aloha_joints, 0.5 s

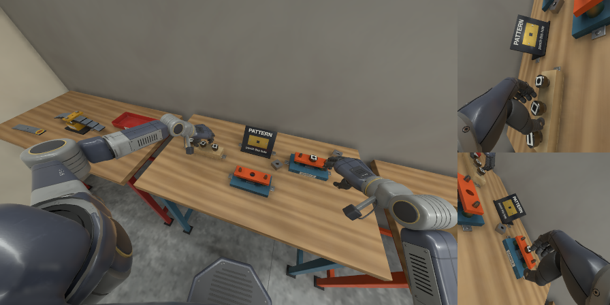R joints 90 40 -79 121 52 -61 -22, 476 -270 157, 42 -5 -90, 79 51 34, 42, tips 15 18 124, 21 75 126, 4 76 125, -12 76 122, -27 78 109. L joints 55 79 -101 79 81 -36 -32, 609 265 67, 28 22 -93, -63 78 0, 49, tips 15 -15 124, 21 -79 126, 4 -79 125, -12 -80 122, -27 -82 109. Torso joints 640. Base. Camera 109 18 618, 64 15 -75, 23 -97 0
[0.961, 1.380, -1.755, 1.381, 1.407, -0.624, -0.559, 0.51, 0.015, -0.015, 0.124, 0.021, -0.079, 0.126, 0.004, -0.079, 0.125, -0.012, -0.080, 0.122, -0.027, -0.082, 0.109, 1.573, 0.704, -1.372, 2.105, 0.902, -1.067, -0.388, 0.44, 0.015, 0.018, 0.124, 0.021, 0.075, 0.126, 0.004, 0.076, 0.125, -0.012, 0.076, 0.122, -0.027, 0.078, 0.109, 0.640, 0.000, 0.000, 0.000]

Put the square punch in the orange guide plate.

[0.960, 1.380, -1.755, 1.381, 1.408, -0.624, -0.559, 0.15, 0.015, -0.020, 0.124, 0.021, -0.067, 0.126, 0.004, -0.064, 0.125, -0.012, -0.064, 0.122, -0.028, -0.066, 0.109, 1.573, 0.704, -1.371, 2.105, 0.902, -1.067, -0.388, 0.44, 0.015, 0.018, 0.124, 0.022, 0.076, 0.126, 0.004, 0.076, 0.125, -0.012, 0.076, 0.122, -0.027, 0.077, 0.109, 0.640, 0.000, 0.000, 0.000]
